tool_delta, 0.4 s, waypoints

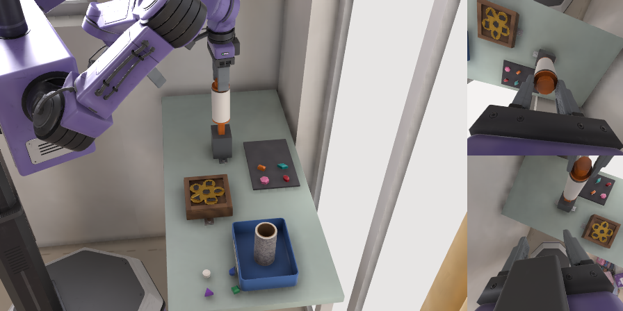R -206 708 1106, 38 87 33, 65 0 -76, 68. L -29 735 1122, 0 100 0, -25 0 97, 42. Base. Camera 980, 0 66 75, 100 -1 0

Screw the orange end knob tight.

R500500500 L500500499500500386500 B500500500
